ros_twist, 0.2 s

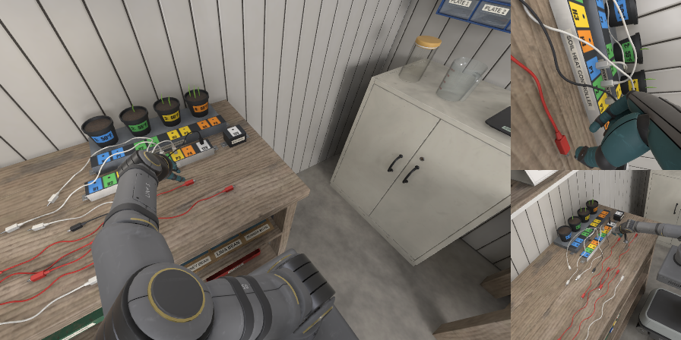R 495 93 57, 3 -48 -88, 100 6 0, 13, tips 13 21 105, 13 58 105, 5 37 62. Base. Head -30 49. Camera 7 120 571, 57 -34 -75, -51 -86 0

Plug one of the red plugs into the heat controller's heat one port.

twist: {linear: {x: 0.000, y: 0.001, z: -0.006}, angular: {x: 0.00, y: 0.00, z: 0.00}}
gripper: {position: 0.013}
thumb: {thumb_x: 0.000, thumb_y: 0.000, thumb_z: 0.000}
index: {index_x: 0.000, index_y: 0.000, index_z: 0.000}
middle: {middle_x: 0.000, middle_y: 0.000, middle_z: 0.000}
cmd_vel: {linear: {x: 0.000, y: 0.000}, angular: {z: 0.00}}
head: {pan: 0.00, tilt: 0.00}
